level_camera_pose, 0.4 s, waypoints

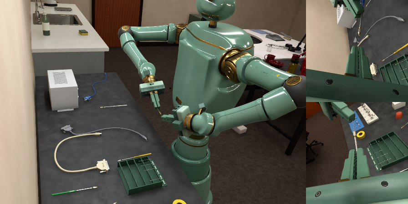R 82 555 966, 28 41 -87, -96 17 -23, 3. L 112 542 852, -66 37 66, 39 91 -12, 0. Camera 816, 6 49 87, 99 -11 0
R520639492528541413404517477003 L528636463434537566539591488000

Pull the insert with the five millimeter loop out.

R520639491528541413404517477000 L529634457434537566539591488000
